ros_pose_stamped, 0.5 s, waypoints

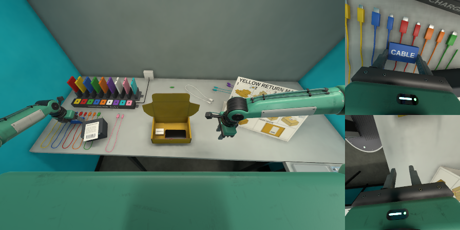R 412 -242 153, -1 0 -100, 100 0 -1, 35. L 570 652 24, 20 0 -98, 2 -100 1, 74. Base. Head 0 55. Camera 127 2 732, 57 0 -82, 0 -100 0
right_pose: {position: {x: 0.4116, y: -0.2423, z: 0.1529}, orientation: {x: -0.707, y: -0.707, z: 0.002, w: 0.002}}
right_gripper: {position: 0.0354}
left_pose: {position: {x: 0.5703, y: 0.6520, z: 0.0235}, orientation: {x: 0.995, y: 0.012, z: 0.103, w: 0.003}}
left_gripper: {position: 0.0738}
base: {forward: 0.0000, left: 0.0000, turn_left: 0.000}
head: {pan: 0.001, tilt: 0.962}

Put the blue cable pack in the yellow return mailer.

right_pose: {position: {x: 0.4114, y: -0.2423, z: 0.1531}, orientation: {x: -0.707, y: -0.707, z: 0.002, w: 0.002}}
left_pose: {position: {x: 0.5698, y: 0.6526, z: 0.0621}, orientation: {x: 0.995, y: 0.012, z: 0.104, w: 0.002}}
left_gripper: {position: 0.0715}
base: {forward: 0.0000, left: -0.0001, turn_left: 0.000}
